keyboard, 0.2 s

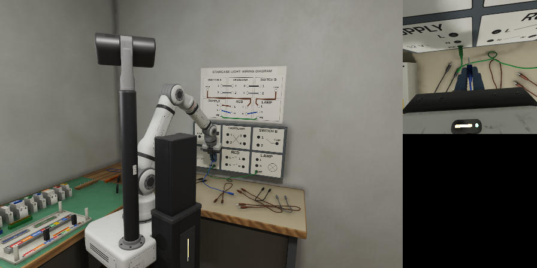R 89 399 1454, 17 90 39, 92 0 -39, 11. Base. Camera 556, 0 16 99, 100 -2 0

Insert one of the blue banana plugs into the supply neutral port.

> a9 f11 w19 q1 x10
